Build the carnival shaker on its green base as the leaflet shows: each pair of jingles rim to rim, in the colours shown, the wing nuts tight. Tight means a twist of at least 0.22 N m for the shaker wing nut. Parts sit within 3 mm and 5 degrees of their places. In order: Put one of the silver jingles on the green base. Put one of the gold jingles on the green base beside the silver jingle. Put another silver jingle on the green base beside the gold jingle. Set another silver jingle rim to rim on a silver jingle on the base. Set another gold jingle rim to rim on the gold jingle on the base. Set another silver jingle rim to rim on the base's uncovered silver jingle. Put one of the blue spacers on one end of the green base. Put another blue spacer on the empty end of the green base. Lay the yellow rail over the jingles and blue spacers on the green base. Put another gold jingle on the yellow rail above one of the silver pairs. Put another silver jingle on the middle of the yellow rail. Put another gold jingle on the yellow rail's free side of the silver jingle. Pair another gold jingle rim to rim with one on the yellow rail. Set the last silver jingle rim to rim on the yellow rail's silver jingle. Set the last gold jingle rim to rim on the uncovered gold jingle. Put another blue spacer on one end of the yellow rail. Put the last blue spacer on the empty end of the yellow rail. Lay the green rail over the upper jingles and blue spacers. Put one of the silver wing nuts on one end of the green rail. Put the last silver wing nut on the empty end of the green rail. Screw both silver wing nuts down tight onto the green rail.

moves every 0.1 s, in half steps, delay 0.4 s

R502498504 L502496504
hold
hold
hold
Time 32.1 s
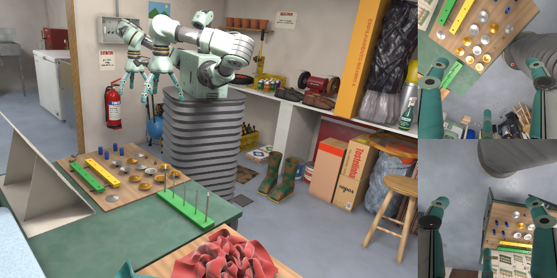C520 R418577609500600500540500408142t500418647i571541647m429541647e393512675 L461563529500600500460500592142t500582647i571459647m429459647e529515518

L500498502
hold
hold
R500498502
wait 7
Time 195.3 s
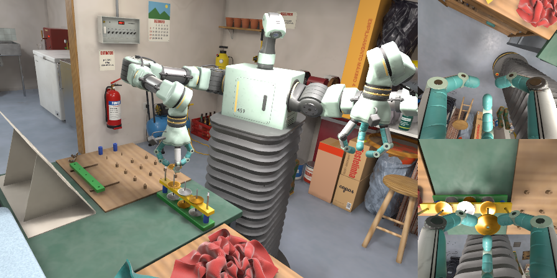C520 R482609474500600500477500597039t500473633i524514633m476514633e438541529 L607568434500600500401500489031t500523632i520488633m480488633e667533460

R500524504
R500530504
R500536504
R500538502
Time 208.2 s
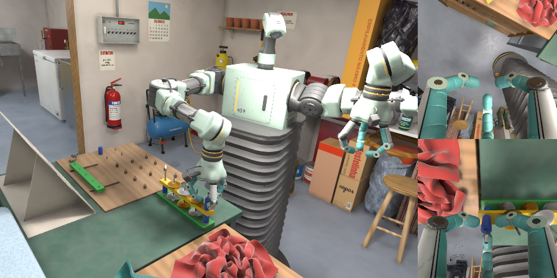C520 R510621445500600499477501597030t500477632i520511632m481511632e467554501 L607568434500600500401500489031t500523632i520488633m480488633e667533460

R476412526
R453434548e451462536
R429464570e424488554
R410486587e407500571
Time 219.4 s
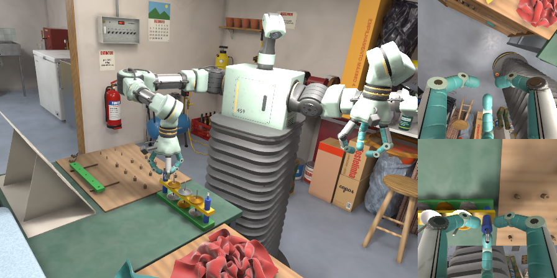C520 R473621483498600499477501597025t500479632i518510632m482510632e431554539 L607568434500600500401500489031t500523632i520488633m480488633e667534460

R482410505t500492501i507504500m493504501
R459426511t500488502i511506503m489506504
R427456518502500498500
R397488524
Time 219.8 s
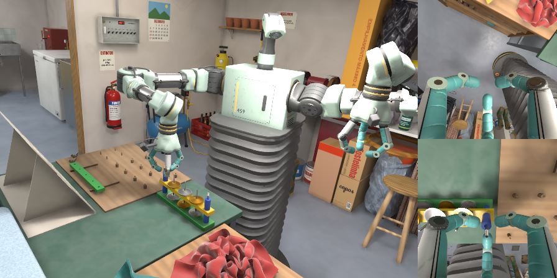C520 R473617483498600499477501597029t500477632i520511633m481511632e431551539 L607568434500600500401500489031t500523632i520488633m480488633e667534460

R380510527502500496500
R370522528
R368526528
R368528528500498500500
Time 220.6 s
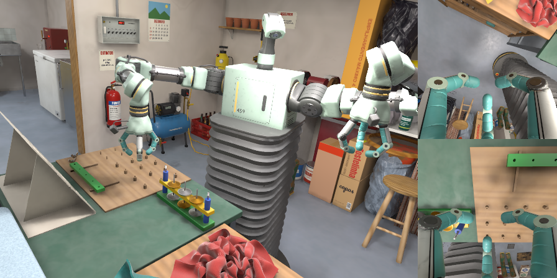C520 R450607488500600500477500597053t500466635i530517636m470517636e425544556 L607568434500600500401500489031t500523632i520488633m480488633e667534460

R370530528500500502500
R376528527
R393524524
R417518520
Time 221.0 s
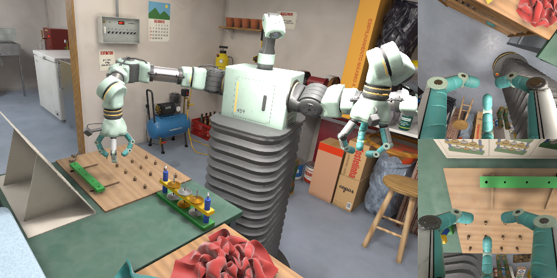C520 R425612493501600500476500597053t500466635i530517636m470517636e422547564 L607568434500600500401500489031t500523632i520488633m480488633e667534460

R447510514
R472502506
R490498503
hold
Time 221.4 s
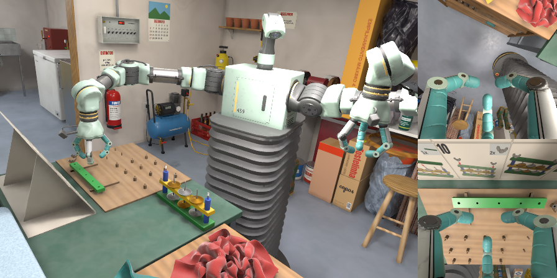C520 R403618497501600500476500597053t500466635i530517636m470517636e422549565 L607568434500600500401500489031t500523632i520488633m480488633e667534460

hold
R502516502
R502536502
R502560502
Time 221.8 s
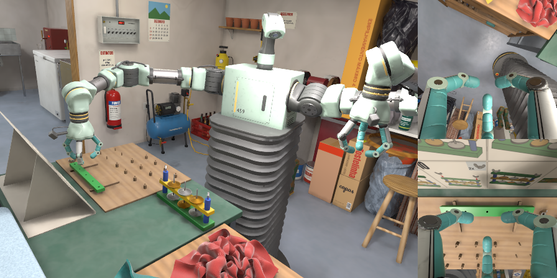C520 R396619499500600500476500597053t500466635i530517636m470517636e422550564 L607568434500600500401500489031t500523632i520488633m480488633e667534460

R502570500
R502570500
R502562500
R502548502
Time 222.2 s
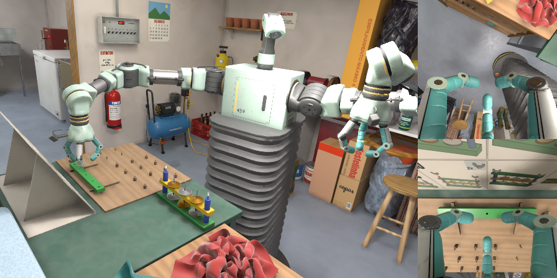C520 R396623499500600500476500597053t500466635i530517636m470517636e422552564 L607568434500600500401500489031t500523632i520488633m480488633e667534460

R502538504t500503499i496498497m503498496
R502522504t500513498i489494497m510494496
R500512502m510494497
Rt500508499i494497499m510495499
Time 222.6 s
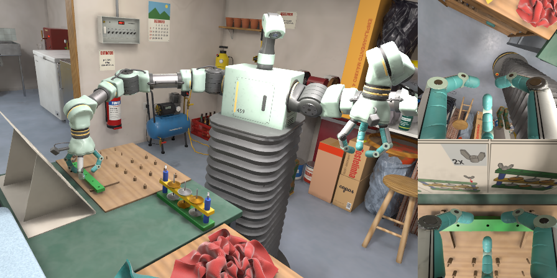C520 R396635498500600500476500597053t500466635i530517636m470517636e423558562 L607568434500600500401500489031t500523632i520488633m480488633e667534460

Rt500491501i495498499m500500499
Rt500499500i498500499m502499498
Rt500509497i496499498m505497497
Rt500513497i494498497m507496497
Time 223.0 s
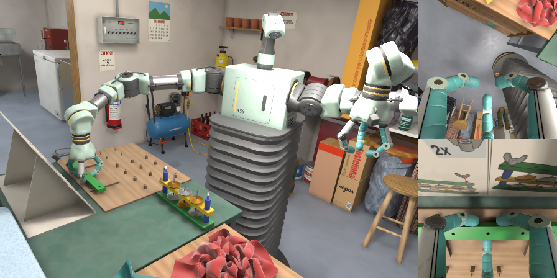C520 R396639498500600500476500597035t500476633i522512633m476514633e423561561 L607568434500600500401500489031t500523632i520488633m480488633e667534460

hold
Rt500504499
hold
R500498504i497501499
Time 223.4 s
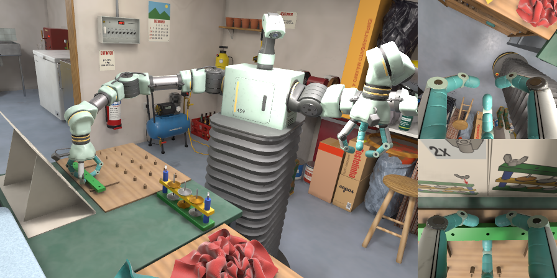C520 R396639498500600500476500597033t500477633i521511632m476514633e423561561 L607568434500600500401500489031t500523632i520488633m480488633e667534460

R500498506
hold
hold
Ri496502499
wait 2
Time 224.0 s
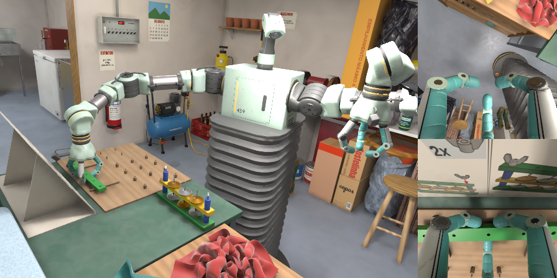C520 R396639498500600500476500597030t500480633i519509631m476515633e423561561 L607568434500600500401500489031t500523632i520488633m480488633e667534460

R500478502
R502454502
R514418495
R533396489
R564394477m508495496
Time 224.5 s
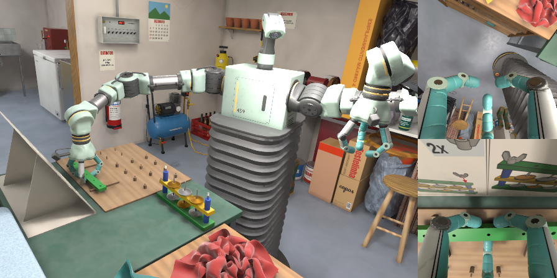C520 R396639499500600500476500597030t500480633i519510632m476515633e423561562 L607568434500600500401500489031t500523632i520488633m480488633e667534460

R594408469
R613424461
R621434457
R625440455
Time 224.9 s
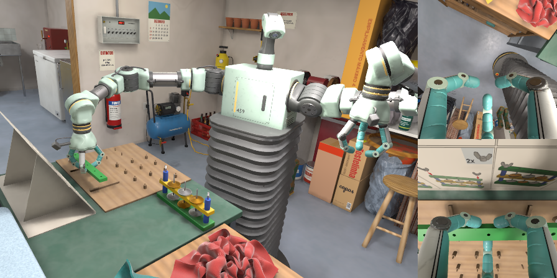C520 R398629498500600500476500597031t500480633i518510632m475515634e422555563 L606568434500600500401500489031t500523632i520488633m480488633e667534460

R627448454
R631458454
R633472454
R633482454500502500500
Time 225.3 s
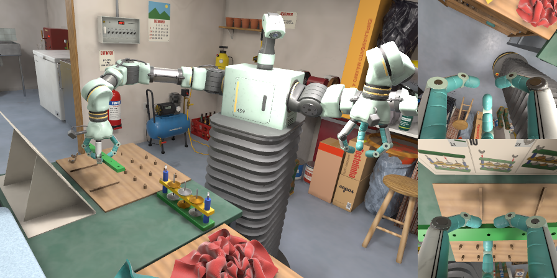C520 R417614491500600500476500597031t500480633i518510632m475516633e423548562 L607568434500600500401500489031t500523632i520488633m480488633e667534460

R635492454
R635496454
R635498452500500498500
R635496452
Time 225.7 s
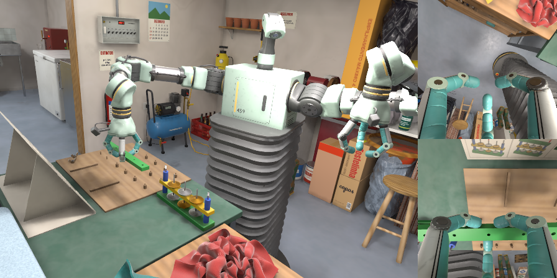C520 R439607482499600500476500597031t500480633i518510632m475516633e425544553 L607568434500600500401500489031t500523632i520488633m480488633e667534460

R635496454
R631496456
R623498459
R600498466
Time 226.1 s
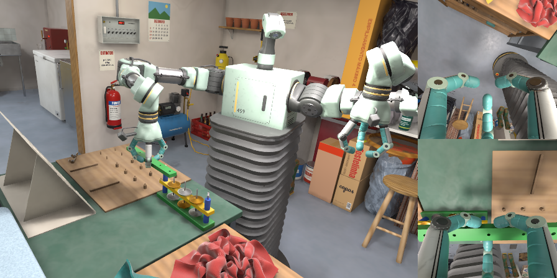C520 R462607474499600500477500597031t500480633i518510632m475516633e431544540 L607568434500600500401500489031t500523632i520488633m480488633e667534460

R574496476
R541496487
hold
hold
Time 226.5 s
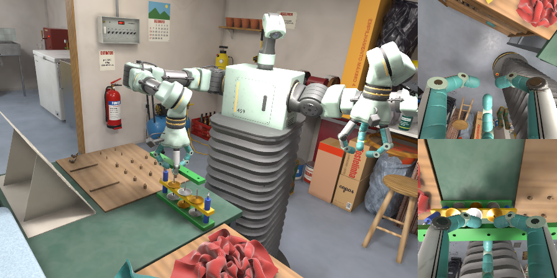C520 R484607466500600500477499597031t500480633i518510632m475516633e441544524 L607568434500600500401500489031t500523632i520488633m480488633e667534460

hold
hold
hold
hold
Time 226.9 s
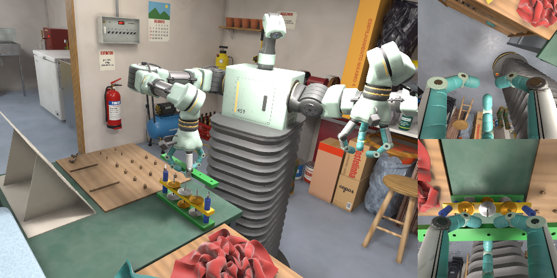C520 R491606463500600500477500597031t500480633i518510632m475516633e446544518 L607568434500600500401500489031t500523632i520488633m480488633e667534460

hold
R498498504
hold
R498498504
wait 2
R498504500500502498500
R496510496502502498500
R494516494502504498500
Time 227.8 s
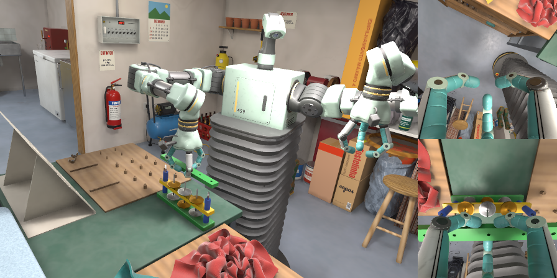C520 R491607463500600500477500597031t500480633i518510632m475516633e446545518 L607568434500600500401500489031t500523632i520488633m480488633e667534460

R494514494504504498500
R496510496502502498500
hold
hold
hold
